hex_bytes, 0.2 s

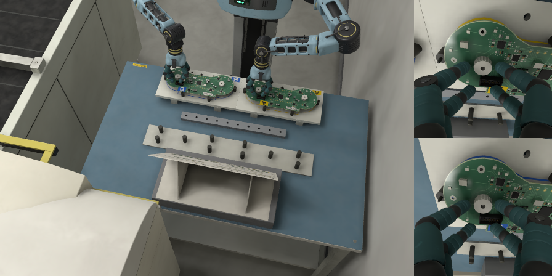R -168 1445 1149, -3 97 -22, 99 1 -11, 30, tips 19 -24 131, 19 23 131, -19 18 130, -19 -18 130. L 179 1445 1070, -2 98 -22, 99 0 -11, 32, tips 19 23 131, 19 -24 131, -19 -18 130, -19 18 130. Base. Camera 1526, -2 86 50, 100 3 0

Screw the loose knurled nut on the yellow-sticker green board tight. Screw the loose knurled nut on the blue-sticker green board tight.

8008008007F87FE7DBBA580080080080080080080080E8098008008008008008007F58017DCBC88008008008008008008007F3808800800800800800800
